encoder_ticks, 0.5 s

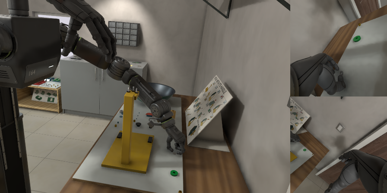R joints 4 119 21 121 104 -65 41, 432 -308 465, 0 0 -100, 100 0 0, 81, tips 13 -10 103, 18 89 104, 3 90 105, -11 90 102, -24 88 86. L joints 64 17 -94 49 69 -26 12, 659 75 14, 4 -2 -100, -86 50 -5, 7, tips 14 -25 91, 15 -54 91, 5 -36 62, -8 -34 56, -18 -33 50. Torso joints 785. Base. Camera 609 -731 538, -12 94 -33, 99 15 8
2092,3401,2284,3423,3231,1309,2517,81,13,-10,103,18,89,104,3,90,105,-11,90,102,-24,88,86,2780,2239,982,2607,2835,1749,2185,7,14,-25,91,15,-54,91,5,-36,62,-8,-34,56,-18,-33,50,785,0,0,2048

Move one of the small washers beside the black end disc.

2090,3402,2285,3423,3231,1310,2517,81,13,-10,103,18,89,104,3,90,105,-11,90,102,-24,88,86,2772,2228,986,2582,2851,1757,2162,6,14,-28,90,15,-52,91,5,-36,61,-8,-34,56,-18,-34,50,785,0,0,2048
